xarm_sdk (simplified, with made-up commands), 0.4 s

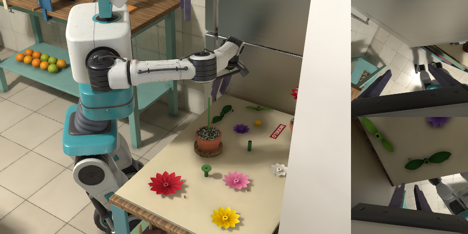R 479 66 886, -14 30 -94, -90 -43 0, 32. L 378 287 1155, 0 0 -100, 0 -100 0, 128. Base. Camera 145 -1532 1890, 8 82 -57, 99 -12 -3
right.set_servo_cartesian([478.7, 65.8, 885.9, -179.9, 19.6, -64.7])
right.set_gripper_position(215)
left.set_servo_cartesian([378.0, 287.1, 1155.3, 179.9, 0.0, 0.0])
left.set_gripper_position(850)
base.move(0.0, 0.0, 0.0)

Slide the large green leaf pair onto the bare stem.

right.set_servo_cartesian([478.0, 43.8, 893.1, -180.1, 20.2, -81.2])
left.set_servo_cartesian([378.0, 287.0, 1155.3, 179.9, 0.0, 0.0])
base.move(-0.1, 0.0, 0.0)
